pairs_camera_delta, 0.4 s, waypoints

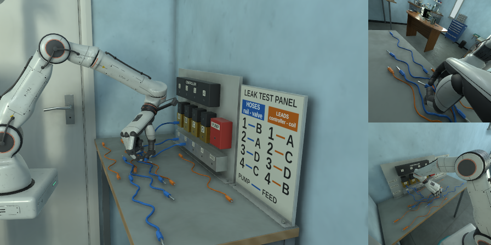R -151 146 1202, 15 99 4, -68 14 -72, 0, tips 24 55 155, 26 81 156, 9 62 96, -14 59 85, -31 58 77. Base. Camera 436, 2 -98 -21

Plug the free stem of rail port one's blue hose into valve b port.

position x=-3 y=-13 z=+0 rotation rx=-0.5 ry=-1.8 rz=-0.1 grip=+1 thumb thumb_x=+2 thumb_y=+12 thumb_z=-7 index index_x=+2 index_y=-12 index_z=-6 middle middle_x=+0 middle_y=+1 middle_z=-3 ring ring_x=+0 ring_y=+1 ring_z=-3 little little_x=+1 little_y=+1 little_z=-2
